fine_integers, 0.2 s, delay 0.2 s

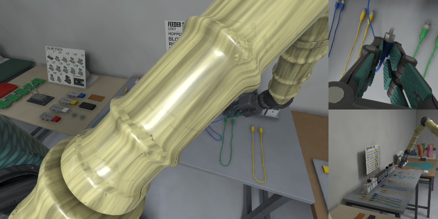R 719 -468 154, 26 59 -76, 11 -80 -59, 13. Base. Camera 114 -407 722, 64 30 -70, 37 -93 -7
71858,-46763,15387,-24734,-242,-3781,1328,0,0,0

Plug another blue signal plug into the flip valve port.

72579,-52326,11711,-27101,-339,-1192,0,-5,0,-1
